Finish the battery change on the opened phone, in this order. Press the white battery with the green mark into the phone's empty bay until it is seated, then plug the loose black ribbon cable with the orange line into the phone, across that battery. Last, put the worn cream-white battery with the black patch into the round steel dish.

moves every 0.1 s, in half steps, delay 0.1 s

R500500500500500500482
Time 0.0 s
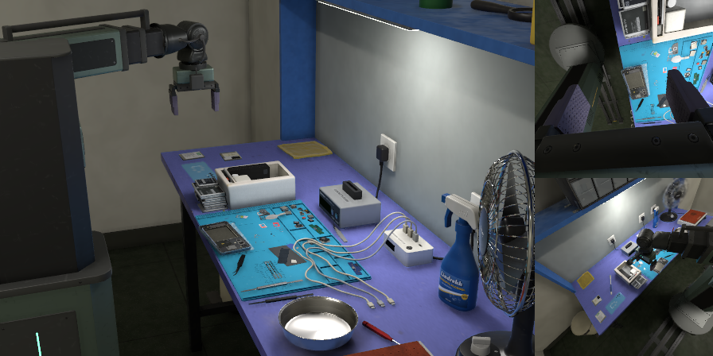C520 R453613689500600500595500531094e434564672

R500500512507504495500
R499498531518510487500
R497494551529518479500
R496486570538524473500
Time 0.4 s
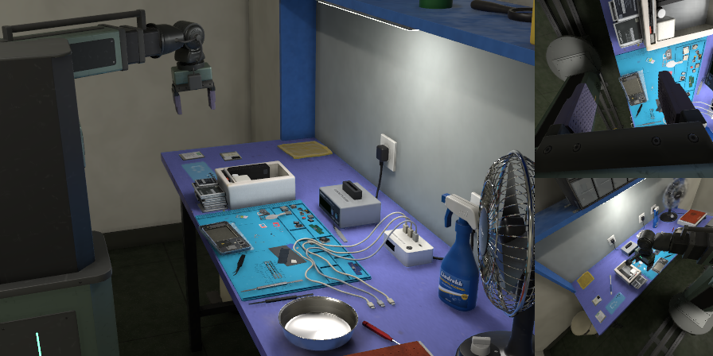C520 R453613694507599509596491526076e432564672

R494478584544530474500
R490470595547534480500
R488470606545536490500
R486474616541536503500
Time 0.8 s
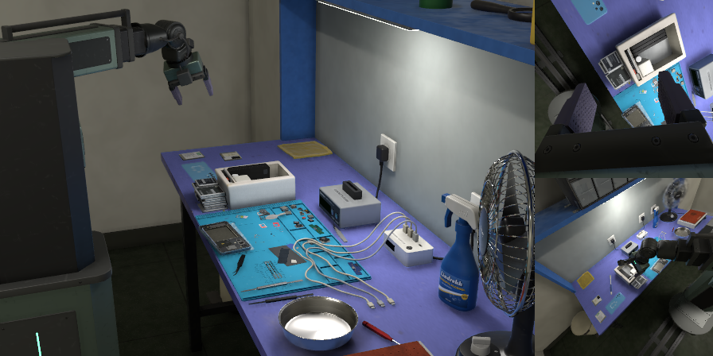C520 R451608713528589535596471496076e422564675

R483482623537536514500
R481488623530536523500
R479494623525536528500
R479496623523536528500
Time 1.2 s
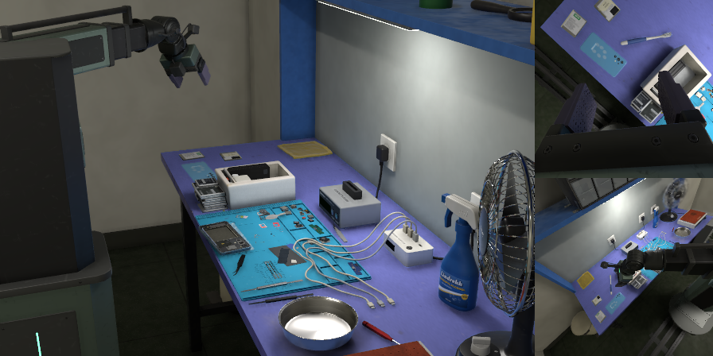C520 R447605739530583548592487464076e419564692

R481496623521536529500
R481498623518536531500
R480508621508538533500
R477518616496538535500
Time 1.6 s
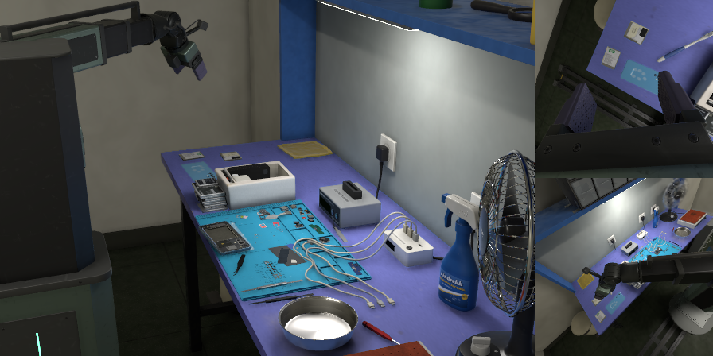C520 R443605766525582551578514439076e419564715

R480526605484536535500
R483532588469532534500
R484530574461528533500
R485524564456526530500
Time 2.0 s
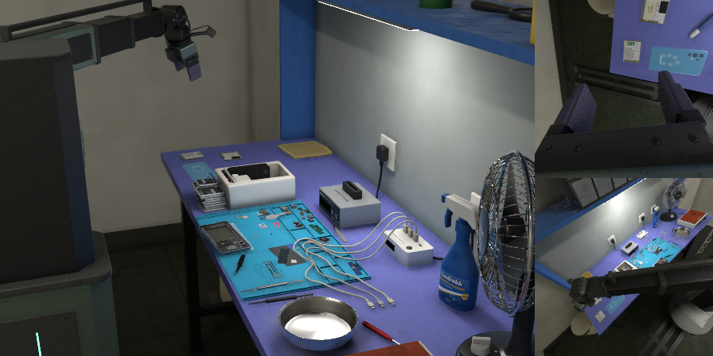C520 R438610787514594530554518418076e421564745

R486514549459522523500
R490506534466516516500
R495502517479508510500
R499500506
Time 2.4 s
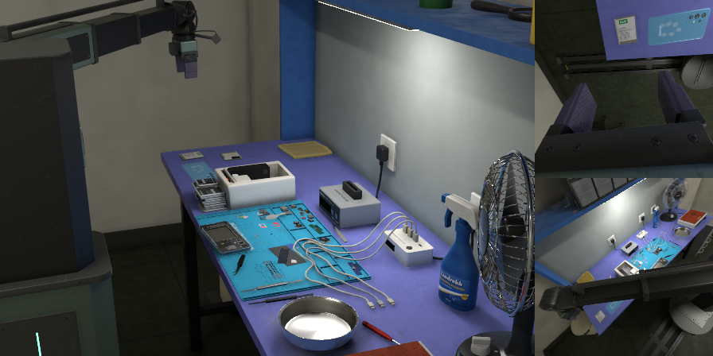C520 R435613797501600502539501408076e426564771

hold
R500500500500500500500
hold
R500502500
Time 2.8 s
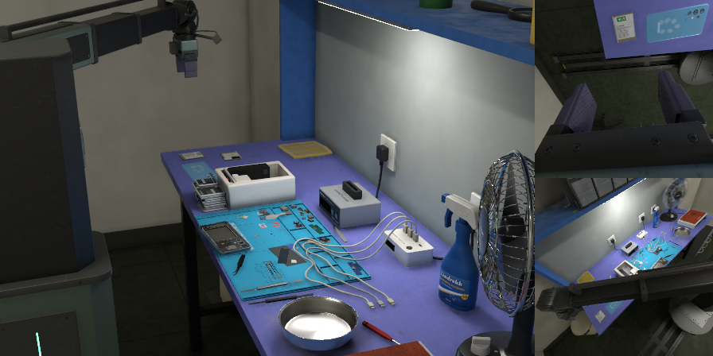C520 R435613797500600500539500408076e427564774

R500510500e500510500
R500520500e500520500
R500530500e500530500
R500538500e500538502
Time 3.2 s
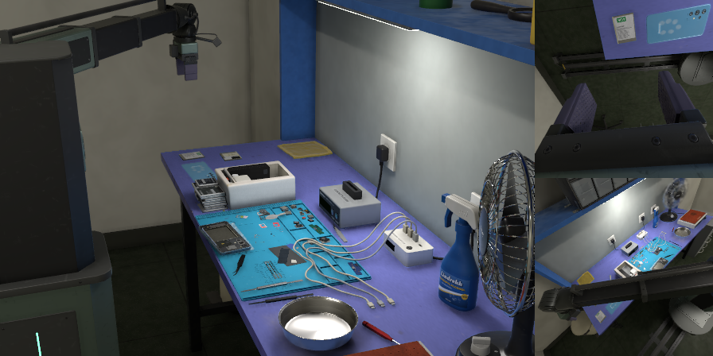C520 R435616797500600500539500408076e427567774

R500546500e500542502
R500554500e500544502
R500556500e500544502
R500556500e500542502
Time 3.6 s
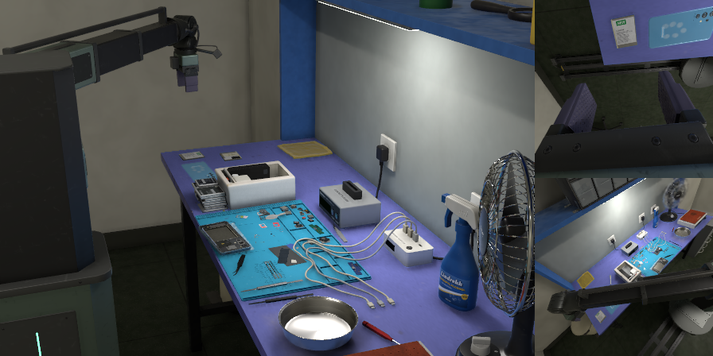C520 R435626797500600500539500408076e427576774

R500558500e500542502
R500556500e500542502
R500556500e502544502
R500556500e502542502
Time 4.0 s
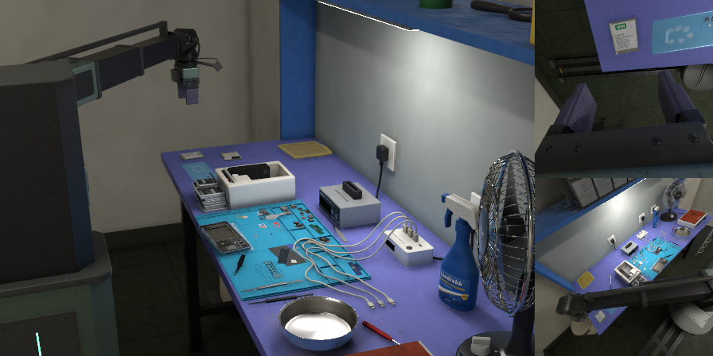C520 R435636797500600500539500408076e427586774

R500558500e500542502
R500558500e500542502
R500558500e500544502
R500556500e500542502
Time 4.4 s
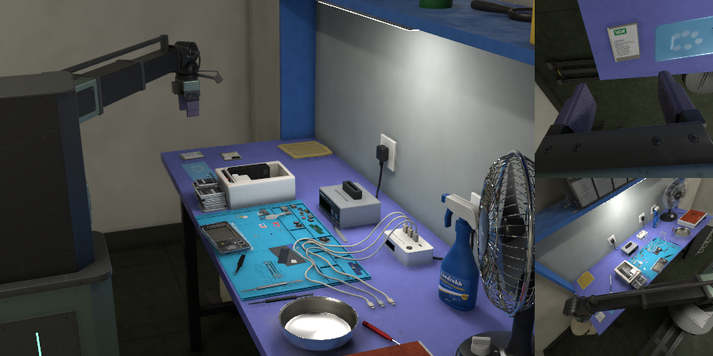C520 R435646797500600500539500408076e427596774

R500556500e500542502
R500556500e500542502
R500556500e502542502
R500556500e502544502
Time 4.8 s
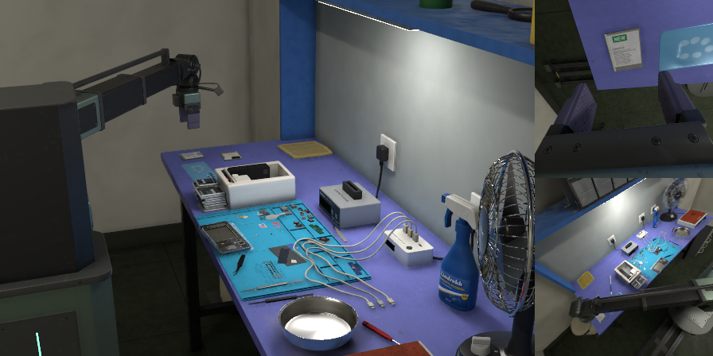C520 R435656797500600500539500408076e427606773

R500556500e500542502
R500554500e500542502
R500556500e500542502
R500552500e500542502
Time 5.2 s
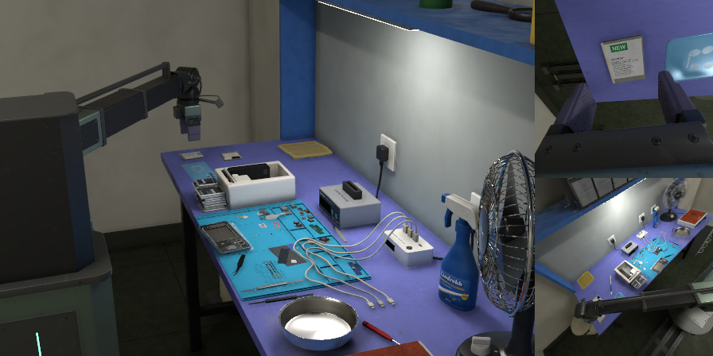C520 R435666797500600500539500408076e427616773

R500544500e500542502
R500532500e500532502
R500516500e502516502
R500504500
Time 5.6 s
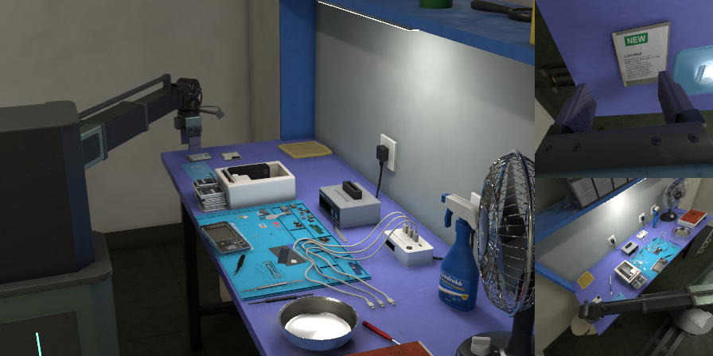C520 R435674797500600500539500408076e427625773

hold
hold
hold
R513502492
R528502483
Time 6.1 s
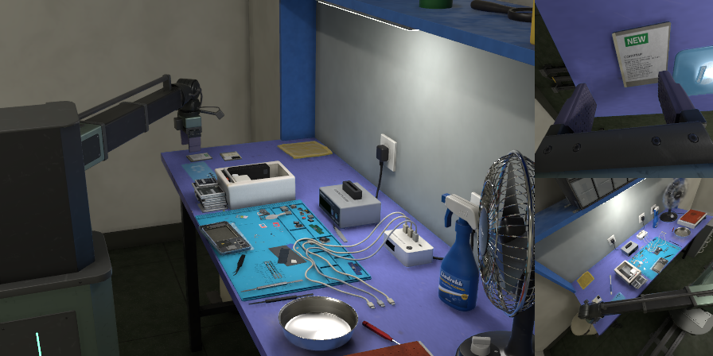C520 R436674797500600500539500408076e427625774

R533500480
R528500483
R516500489
hold
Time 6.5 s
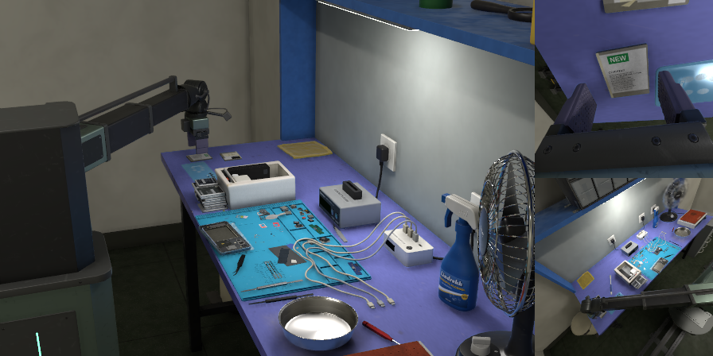C520 R442674793500600500539500408076e432625770

hold
hold
R500504500
R500516500e500516500
R500526500e502526500
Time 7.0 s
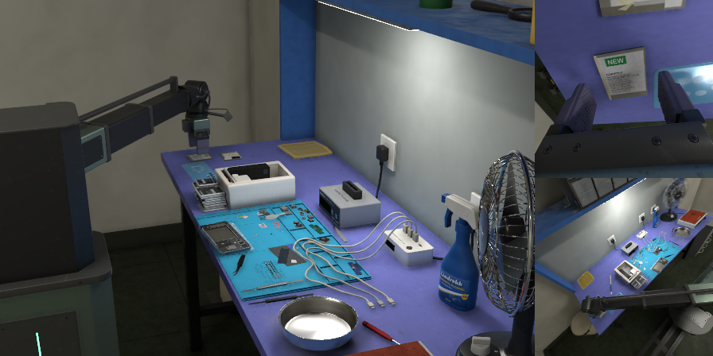C520 R442675793500600500539500408076e433626770

R500528500e502528500
R500518500e500518500
hold
hold
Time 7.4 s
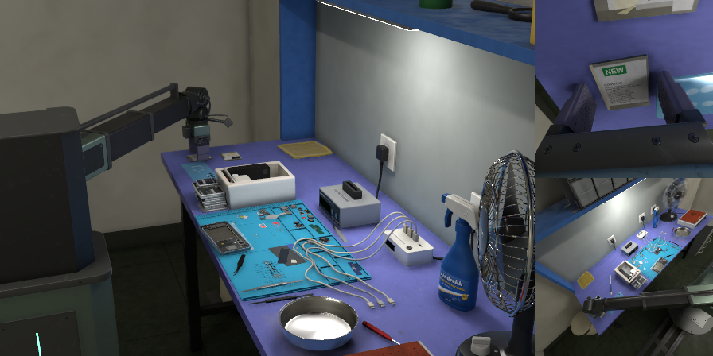C520 R442680793500600500539500408076e433631770

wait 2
R500502500
R500506500
R500506500
R500506500
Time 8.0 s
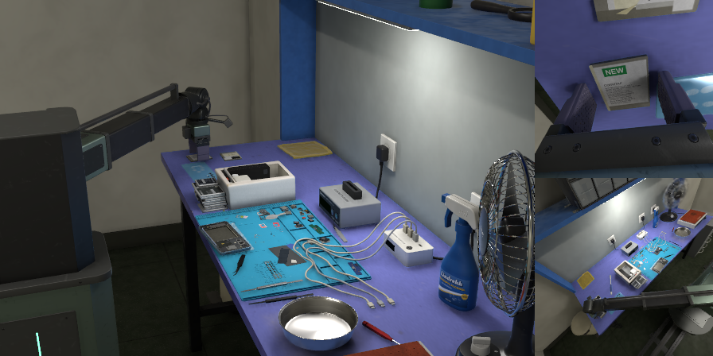C520 R442680793500600500539500408076e433631770

hold
hold
hold
R500500500500500500478
hold
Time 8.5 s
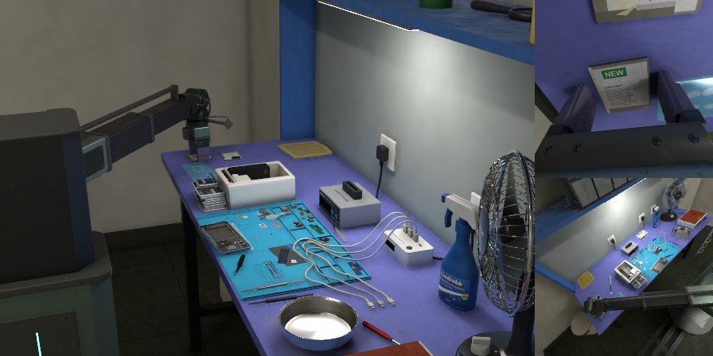C520 R442681793500600500539500408076e433632770

hold
hold
hold
hold
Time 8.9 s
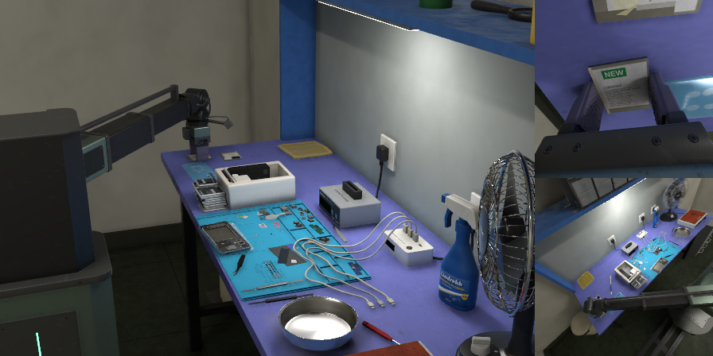C520 R442681793500600500539500408057e433632770

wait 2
R500498500
R500490500e502490500
R500474500e502474500
R500458500e502462500
R500446500e500456500
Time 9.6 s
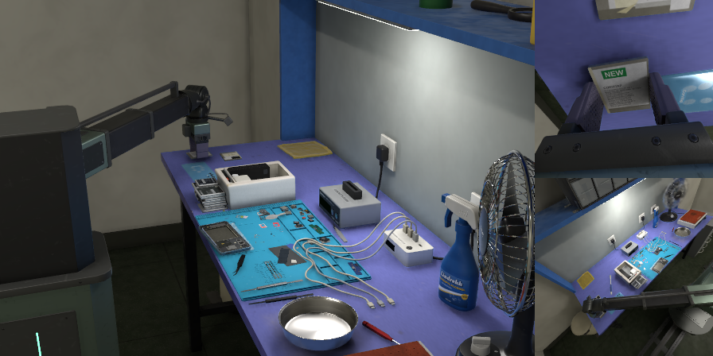C520 R442677793500600500539500408057e433629770

R500442500e500456500
R500444500e500456500
R500444500e502458500
R500444500e502458500
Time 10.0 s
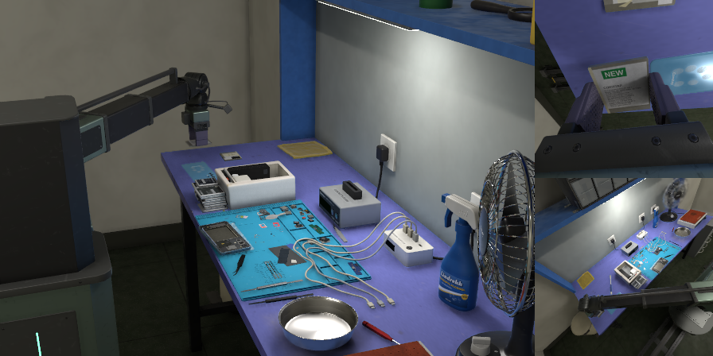C520 R442667793500600500539500408057e433619770

R500450500e500458500
R500462500e500462500
hold
hold
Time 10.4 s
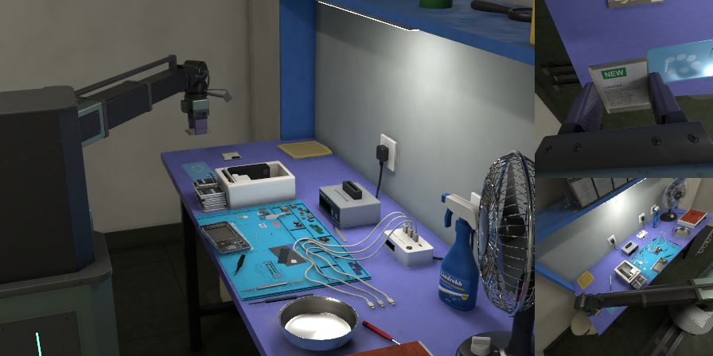C520 R442658793500600500539500408057e433610770

hold
hold
R501500496500502500500
R507500468500510500500
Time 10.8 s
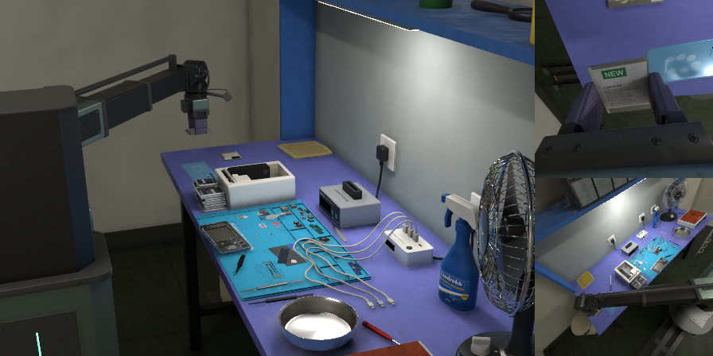C520 R442658793500600500539500408057e433610770

R511500437500518500500
R516500408500526500500
R519500389500534500500
R522500379500536500500
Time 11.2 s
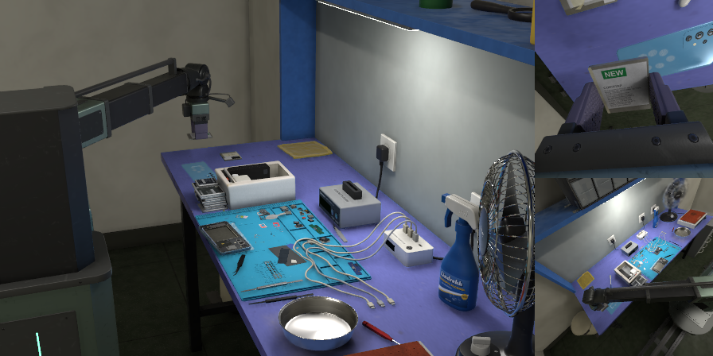C520 R445658777500600500523500403057e434610757

R522500379498536500500
R522500380498536500500
R524500380498536500500
R524500380500536500500
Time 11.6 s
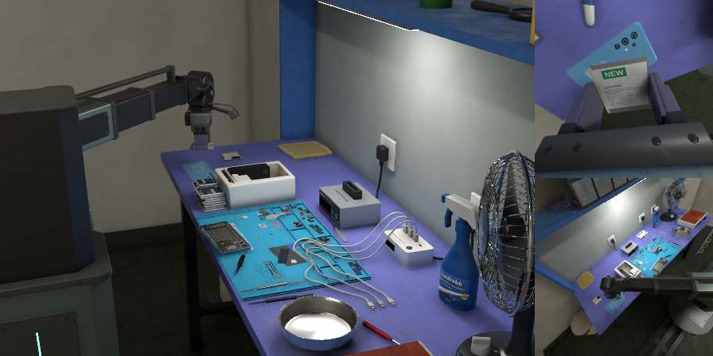C520 R450658750500600500495500400057e437610732

R524500378500536500500
R522500379498536500500
R522500380498536500500
R524500380498536498500
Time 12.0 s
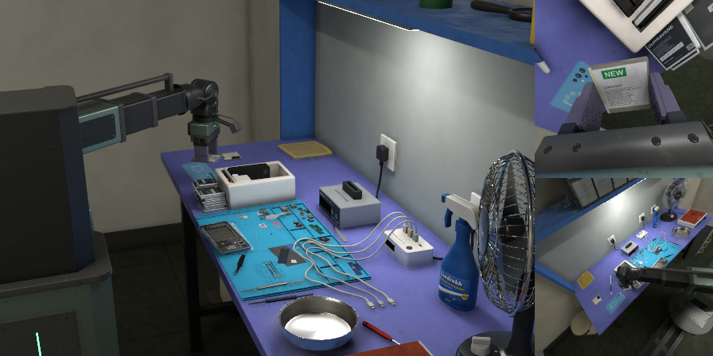C520 R455658723500600501468500405057e440610707

R524500378498536498500
R524500380498534500500
R524500380500534500500
R524500380500536500500
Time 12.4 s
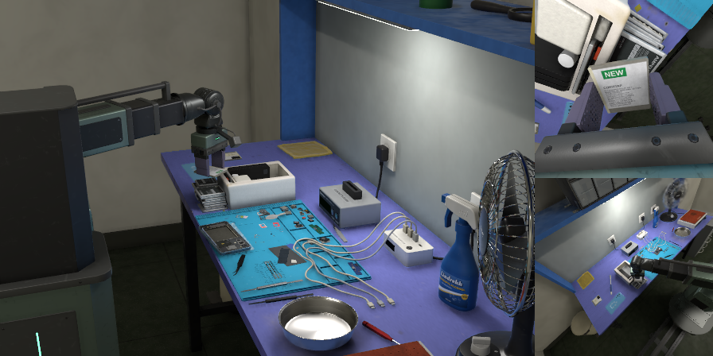C520 R461658697500600500444500417057e442610683

R522500379498536500500
R524500378498536498500
R524500380498536498500
R524500380498536500500
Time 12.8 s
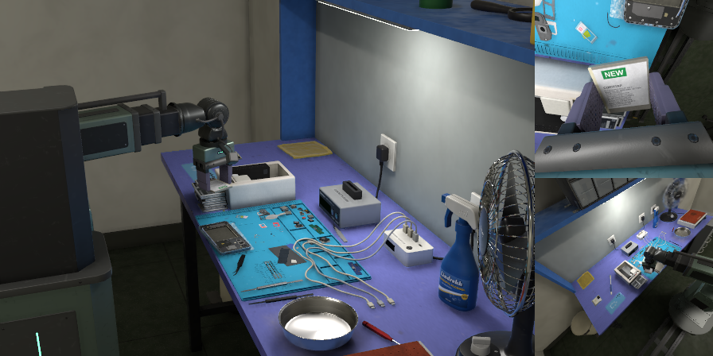C520 R465658670500600501423501436057e444610659

R524500382498534500500
R520500405498528498500
R515500432498520498500
R508500464498512500500
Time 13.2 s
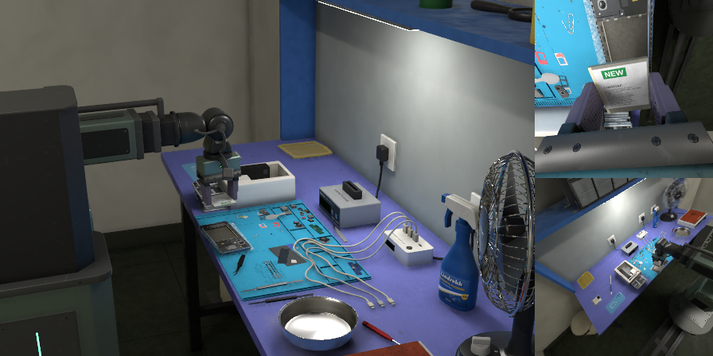C520 R470658647500600501410500456057e446610640

R504500489498504500500
hold
hold
hold
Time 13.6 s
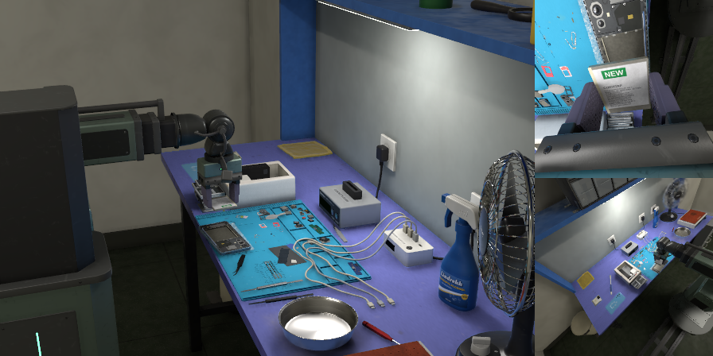C520 R470658645500600500409500459057e447610637

R500510500e500510500
R500526500e500526500
R500542500e500538500
R500552500e500544500
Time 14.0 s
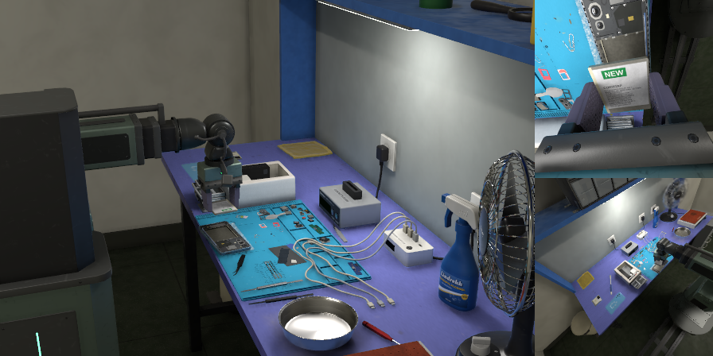C520 R470662645500600500409500459057e447612637

R500556500e500544500
R500556500e500544500
R500548500e500542500
R500534500e500534500
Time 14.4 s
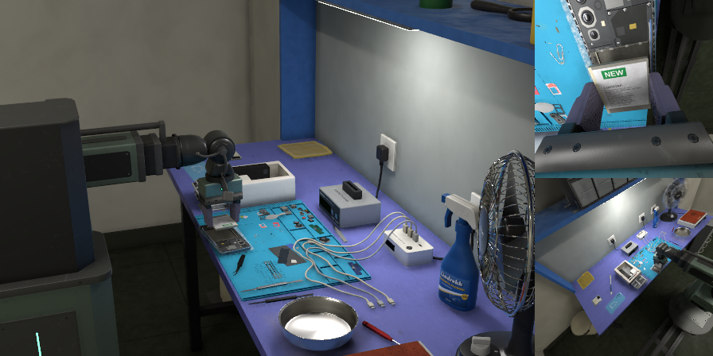C520 R470672645500600500409500459057e447622637

hold
hold
hold
hold
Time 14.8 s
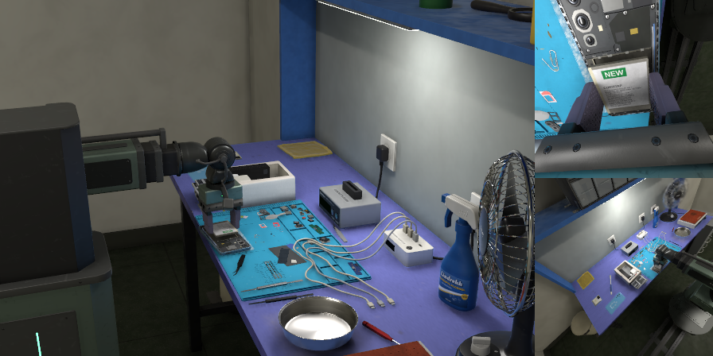C520 R470675645500600500409500459057e447627637

hold
R496500499
R493500495
R495500497
hold
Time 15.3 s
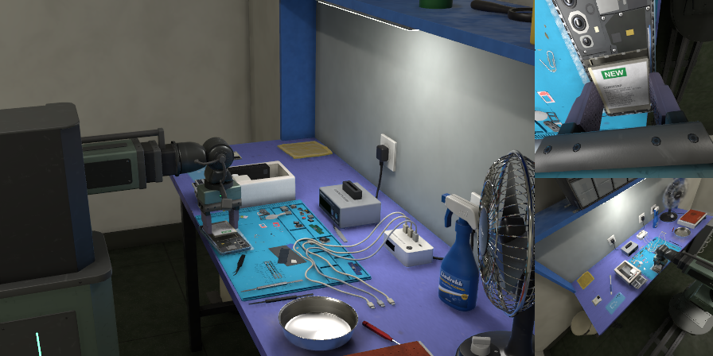C520 R470675644500600500409500459057e446626636

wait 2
R500502500
R500504500
R500506500
R500508500
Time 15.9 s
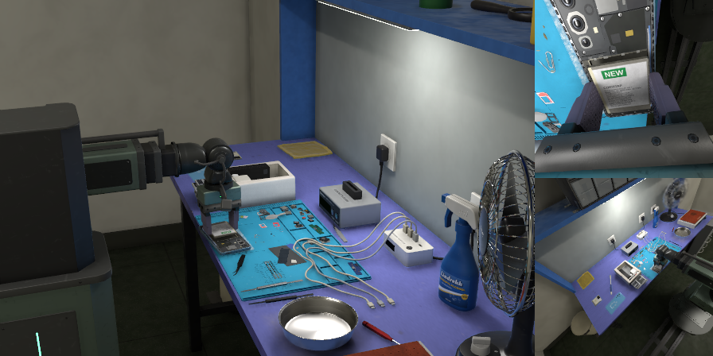C520 R470676644500600500409500459057e446627636

R500508500
R500508500
R500506500
hold
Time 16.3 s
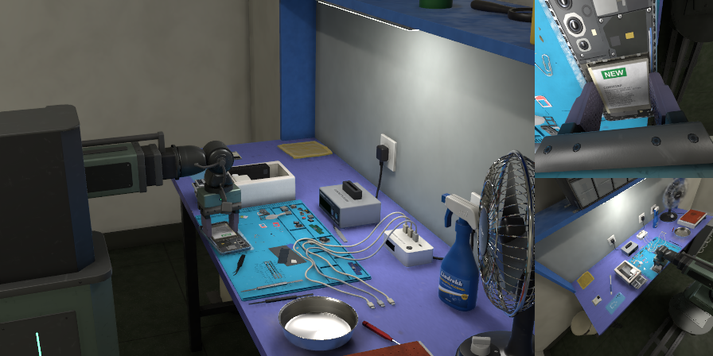C520 R470678644500600500409500459057e446629636

hold
hold
R500500500500500500510
R500500500500500500506
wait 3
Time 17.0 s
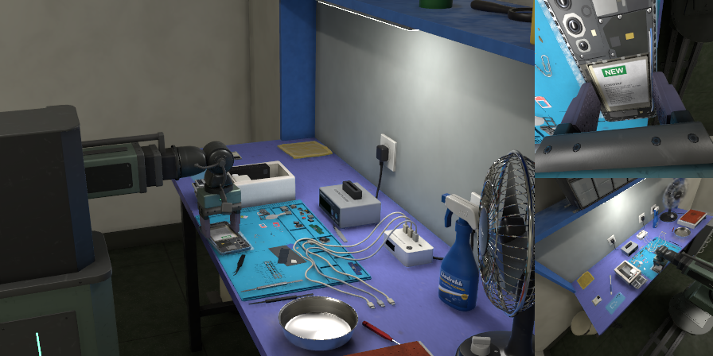C520 R470678644500600500409500459063e446629636

hold
hold
hold
R500500500500500500471
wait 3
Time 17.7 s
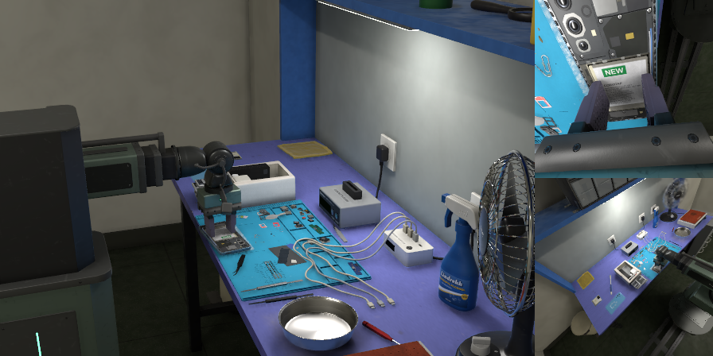C520 R470678644500600500409500459035e446629636

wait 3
R500502500
R500504500
R500506500
hold
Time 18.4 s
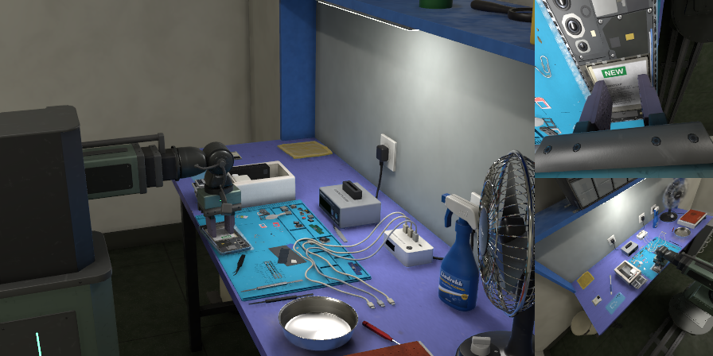C520 R470678644500600500409500459034e446629636

R500500500
hold
hold
hold
hold
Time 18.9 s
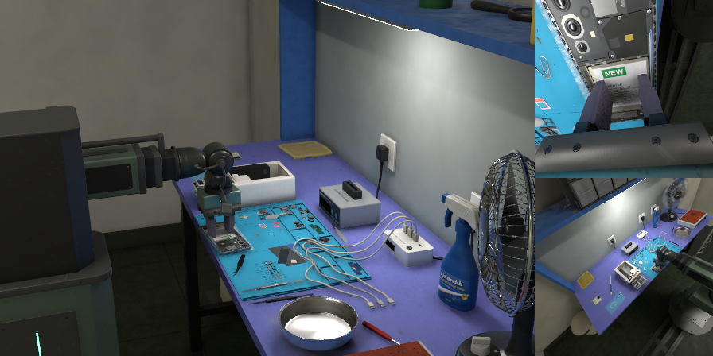C520 R469678644500600500409500459034e446630636

hold
R500492500e500492500
R500482500e500482500
R500478500e500478500
R500484500e500484500
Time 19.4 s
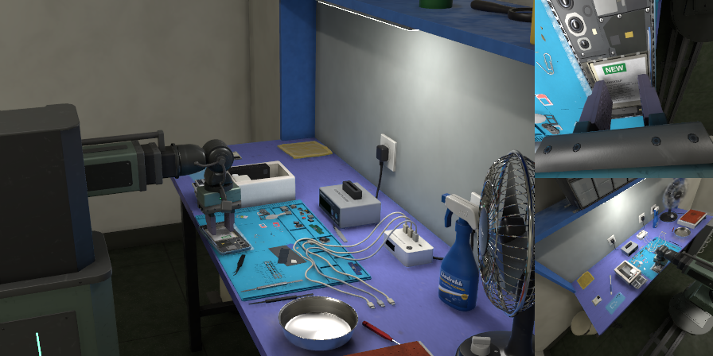C520 R469676644500600500409500459034e446628636

hold
hold
hold
B500500493
B500500478
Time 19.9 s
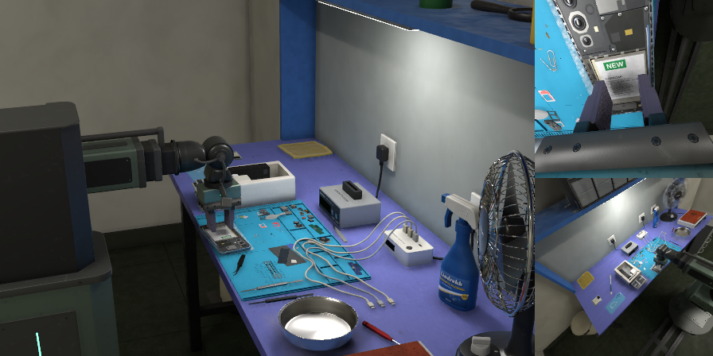C520 R469675644500600500409500459034e446626636

B500500461
B500500448
B500500442
B500500443
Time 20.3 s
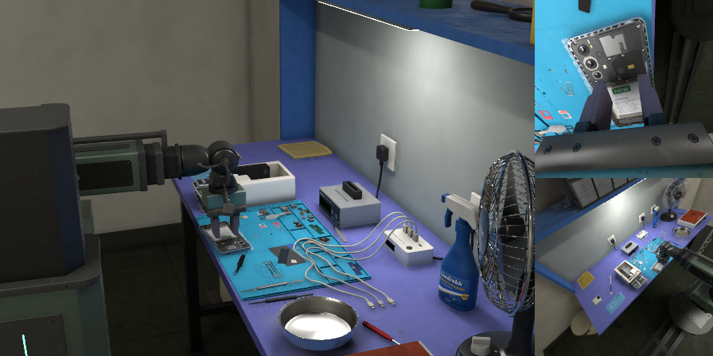C520 R474675633500600500405500469034e449626628

B500500451
B500500465
B500500483
hold
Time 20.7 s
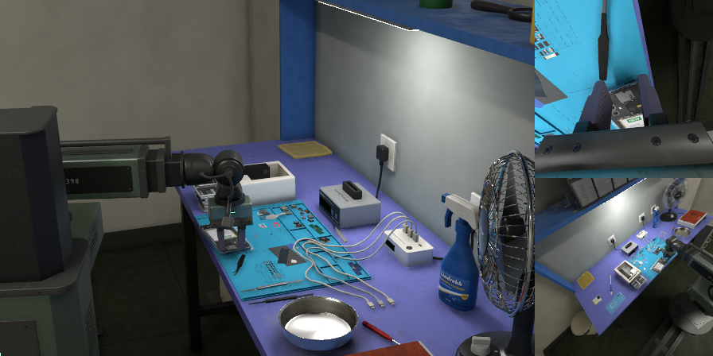C520 R478675617500600500401500483034e453626616

hold
hold
hold
R521500492503496491466
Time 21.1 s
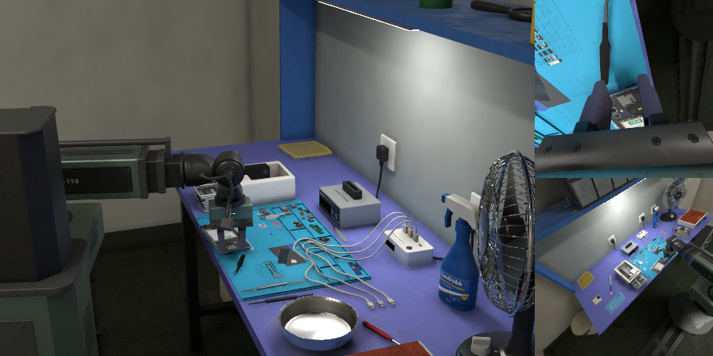C520 R478675617500600500401500484034e453626615

R544498484505494483500
R563496475506492477500
R574494471507490470500
R578490470507488468500
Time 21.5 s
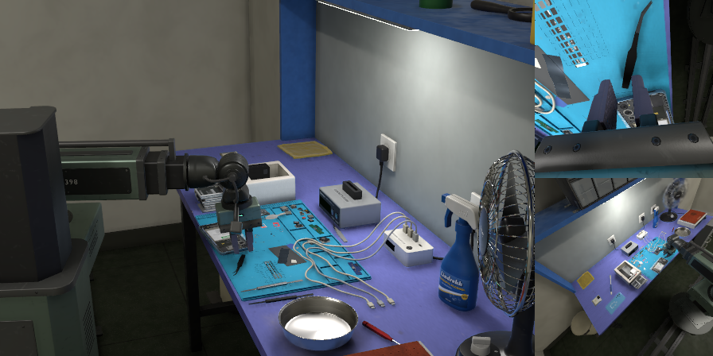C520 R486674613511599503403511480014e456626611

R576486471507488468500
R563488475506490475500
R544490482503494481500
R523494492
